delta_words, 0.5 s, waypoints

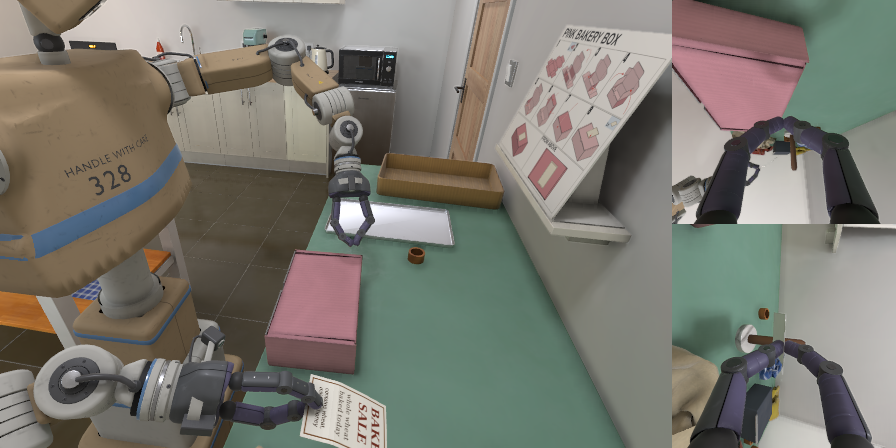R -22 397 247, 95 29 10, 29 -96 -4, 0, tips 0 -6 146, 0 6 146. L 47 426 640, 9 79 -61, 99 0 14, 0, tips 0 7 145, 0 -7 146. Base. Camera 573, 1 52 86, 100 -2 0

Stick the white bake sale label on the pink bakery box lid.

R right 5 away 102 tipaway 0t500509495i500485493 L away 1t500497499i500503499 B500500500
